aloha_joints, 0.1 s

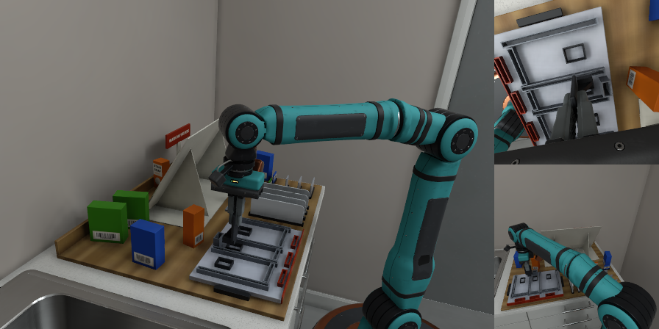R joints -17 -6 98 0 88 124, 569 157 129, 0 -1 -100, 96 -29 0, 5. Base. Camera 560 901 554, -1 -93 -36, -100 -1 6
[-0.303, -0.108, 1.709, -0.007, 1.540, 2.164, 0.05, 0.000, 0.000, 0.000]

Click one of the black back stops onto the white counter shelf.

[-0.361, -0.079, 1.696, 0.001, 1.521, 2.222, 0.00, 0.000, 0.000, 0.000]
